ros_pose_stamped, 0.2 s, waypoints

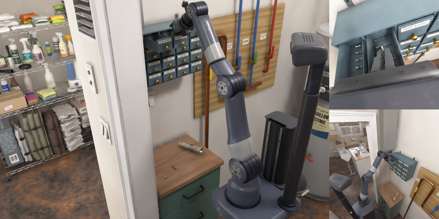R 55 -503 767, -1 -80 -60, -100 1 0, 7. Camera 852 630 1126, -47 -74 -48, -83 56 -5
pose: {position: {x: 0.0548, y: -0.5034, z: 0.7675}, orientation: {x: 0.632, y: -0.635, z: 0.312, w: 0.317}}
gripper: {position: 0.0072}

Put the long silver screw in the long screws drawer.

pose: {position: {x: 0.0551, y: -0.5029, z: 0.7674}, orientation: {x: 0.632, y: -0.635, z: 0.312, w: 0.317}}
gripper: {position: 0.0222}
